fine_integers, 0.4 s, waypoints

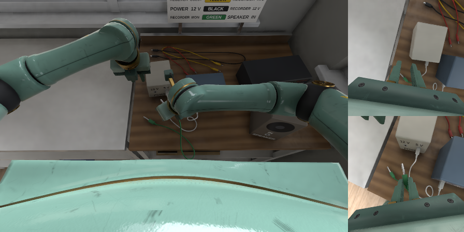R 369 23 894, 33 24 -91, 59 -81 0, 13. L 470 135 937, 22 2 -98, 8 -100 0, 26. Base. Head 0 66. Camera 108 2 1409, 41 0 -91, 1 -100 0
36869,2266,89423,-28027,-9117,-5980,1255,46959,13527,93705,-31125,-1282,-3446,2578,0,0,0,82,11459

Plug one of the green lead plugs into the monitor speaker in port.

36832,2190,89443,-28107,-9001,-5961,0,46874,13530,93770,-31102,-1402,-3389,2578,-1425,37,-1656,81,11460
